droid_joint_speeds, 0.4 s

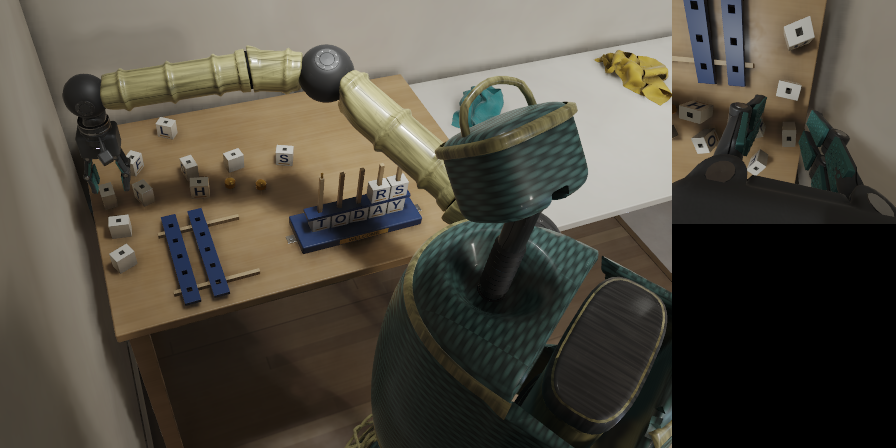R joints 107 8 70 61 -67 -84 -88, 910 78 157, -1 0 -100, 69 73 -1, 56. Torso joints 588. Base. Camera -58 623 1178, 36 -56 -75, -80 -60 6

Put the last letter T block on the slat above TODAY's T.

[-0.02, -0.04, 0.00, -0.07, 0.00, 0.00, -0.08, 0.50, 0.000, 0.000, 0.000, 0.000]
